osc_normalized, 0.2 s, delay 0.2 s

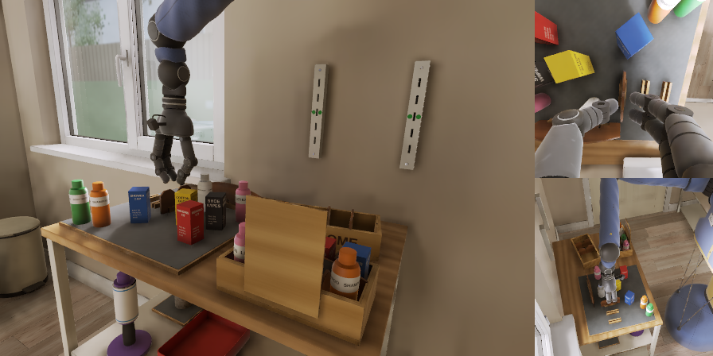R 732 77 106, 0 4 -100, -1 100 4, 17, tips 0 -21 177, 15 19 178, -15 19 178. Base. Camera 178 -525 300, 85 48 -24, 50 -87 4

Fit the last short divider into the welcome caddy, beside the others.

[0.002, 0.001, -0.095, 0.000, 0.000, 0.000, 0.77, 0.000, 0.000, 0.000, 0.000, 0.000, 0.000, 0.000, 0.000, 0.000, 0.000, 0.000, 0.000]
